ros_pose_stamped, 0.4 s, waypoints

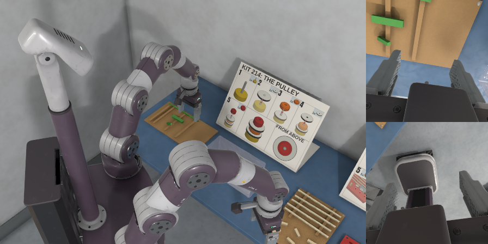R 428 -168 233, 0 0 -100, 0 -100 0, 94. L 367 490 123, -1 -1 -100, 59 -81 1, 76. Base. Camera 60 -737 1319, 16 69 -70, 97 -23 0
right_pose: {position: {x: 0.4275, y: -0.1683, z: 0.2331}, orientation: {x: 1.000, y: 0.000, z: -0.001, w: 0.000}}
right_gripper: {position: 0.0940}
left_pose: {position: {x: 0.3675, y: 0.4896, z: 0.1234}, orientation: {x: 0.951, y: 0.310, z: -0.006, w: 0.005}}
left_gripper: {position: 0.0760}
base: {forward: 0.0000, left: 0.0000, turn_left: 0.000}

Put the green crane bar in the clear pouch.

right_pose: {position: {x: 0.4275, y: -0.1681, z: 0.2331}, orientation: {x: 1.000, y: 0.000, z: -0.001, w: 0.001}}
left_pose: {position: {x: 0.3381, y: 0.5727, z: 0.0825}, orientation: {x: 0.949, y: 0.314, z: -0.004, w: 0.002}}
base: {forward: 0.0000, left: -0.0001, turn_left: 0.000}
